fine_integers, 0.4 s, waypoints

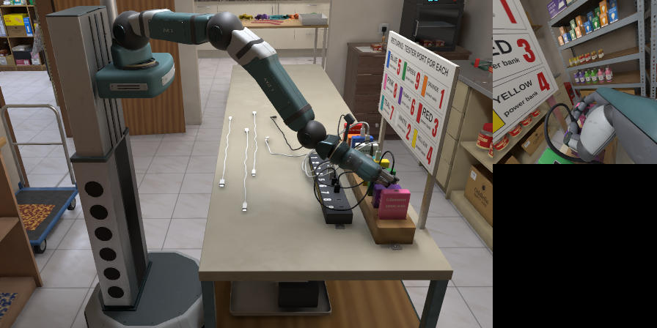R 787 -371 127, 84 18 -51, 20 -98 -2, 0, tips 19 36 105, 21 55 107, 7 45 63. Base. Camera 438 -1291 639, -3 89 -45, 100 2 -1
78667,-37105,12664,-26250,-2474,-14953,0,1884,3647,10538,2073,5520,10744,671,4482,6281,0,0,0

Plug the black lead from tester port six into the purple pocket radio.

78467,-37109,12264,-26148,-2741,-15633,0,1982,4875,9913,2124,4221,9943,668,4485,6273,12,0,-10
